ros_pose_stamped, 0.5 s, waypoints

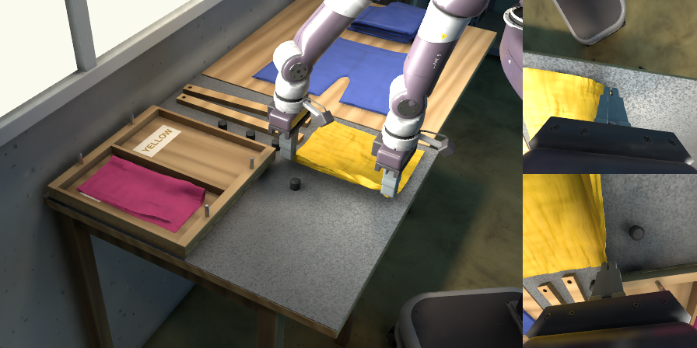R 567 -133 43, -2 -4 -100, 60 80 -4, 2. L 379 3 43, -2 -4 -100, 60 80 -5, 2. Base. Camera 755 920 849, -10 -77 -63, -99 10 2
right_pose: {position: {x: 0.5671, y: -0.1334, z: 0.0429}, orientation: {x: -0.315, y: -0.949, z: 0.023, w: 0.002}}
right_gripper: {position: 0.0019}
left_pose: {position: {x: 0.3793, y: 0.0029, z: 0.0430}, orientation: {x: -0.318, y: -0.948, z: 0.024, w: 0.003}}
left_gripper: {position: 0.0022}
base: {forward: 0.0000, left: 0.0000, turn_left: 0.000}

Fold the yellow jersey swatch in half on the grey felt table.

right_pose: {position: {x: 0.5592, y: -0.1430, z: 0.0637}, orientation: {x: -0.315, y: -0.949, z: 0.024, w: 0.004}}
right_gripper: {position: 0.0023}
left_pose: {position: {x: 0.3721, y: -0.0078, z: 0.0633}, orientation: {x: -0.319, y: -0.948, z: 0.024, w: 0.005}}
left_gripper: {position: 0.0012}
base: {forward: 0.0001, left: 0.0001, turn_left: 0.000}
